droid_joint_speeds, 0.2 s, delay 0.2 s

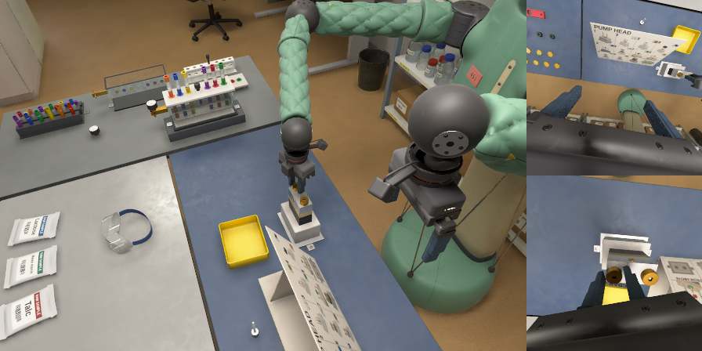R joints 96 22 -102 96 94 -79 -129, 770 56 979, 0 0 -100, -38 92 0, 33. L joints 143 60 -125 93 114 -101 28, 729 503 1352, 0 0 -100, 0 -100 0, 110. Torso joints 683. Camera 1017 800 1863, -13 -67 -73, -96 26 -6

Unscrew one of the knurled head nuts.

[0.05, -0.01, -0.07, 0.00, 0.05, 0.05, 1.99, 0.70, 0.00, 0.00, 0.00, 0.00, 0.00, 0.00, 0.00, 0.00, 0.001]
